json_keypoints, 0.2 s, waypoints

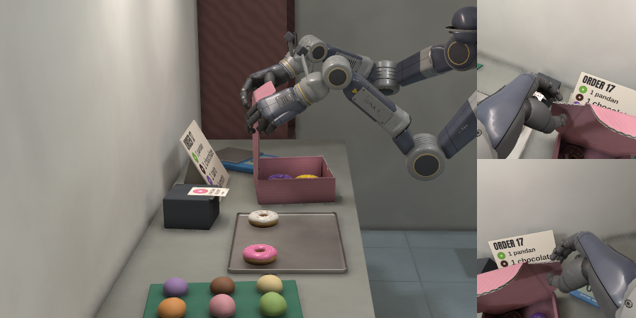R 680 -207 215, 35 61 -71, 87 -50 0, 23, tips 15 27 124, 24 65 125, 7 65 126, -10 40 66, -21 39 59. L 682 71 214, 36 -61 -70, -86 -51 0, 24, tips 15 -27 125, 23 -67 126, 6 -65 126, -10 -40 66, -21 -39 60. Base. Camera 785 1883 618, -3 -97 -26, -100 4 -2
{"right": {"points": [638.3, -280.5, 299.6, 661.9, -196.5, 214.6, 698.9, -217.8, 214.5], "thumb": [14.9, 27.4, 124.1], "index": [23.5, 65.2, 125.4], "middle": [6.6, 65.0, 125.7], "ring": [-9.9, 40.0, 65.9], "little": [-21.4, 39.4, 59.1]}, "left": {"points": [639.1, 144.3, 298.2, 663.0, 59.6, 213.6, 701.0, 81.9, 213.5], "thumb": [15.3, -26.7, 124.7], "index": [23.3, -67.0, 125.7], "middle": [6.1, -64.7, 125.7], "ring": [-9.6, -39.9, 66.0], "little": [-20.7, -39.2, 59.6]}, "base": [0.0, 0.0, 0.000]}

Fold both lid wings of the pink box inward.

{"right": {"points": [638.4, -280.8, 299.6, 665.1, -198.5, 214.6, 695.8, -216.3, 214.4], "thumb": [14.9, 31.4, 124.1], "index": [23.6, 60.2, 125.4], "middle": [6.6, 59.0, 124.7], "ring": [-10.0, 39.9, 65.5], "little": [-21.2, 39.4, 59.1]}, "left": {"points": [639.1, 144.5, 298.1, 666.9, 62.2, 213.6, 697.1, 79.8, 213.5], "thumb": [15.3, -32.7, 124.7], "index": [23.3, -61.0, 125.8], "middle": [6.1, -58.7, 125.7], "ring": [-10.5, -40.0, 66.0], "little": [-21.0, -38.4, 59.3]}, "base": [0.0, 0.2, 0.000]}
